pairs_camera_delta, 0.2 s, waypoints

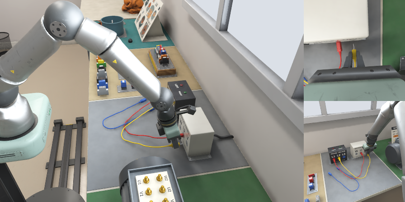R 87 159 949, 25 74 62, 18 59 -78, 12. Base. Camera 753, 0 -80 -60

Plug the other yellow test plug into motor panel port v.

position x=+1 y=+0 z=+0 rotation rx=+0.0 ry=+0.0 rz=+0.1 grip=-12 | base forward=+0 left=+0 turn_left=+0.0
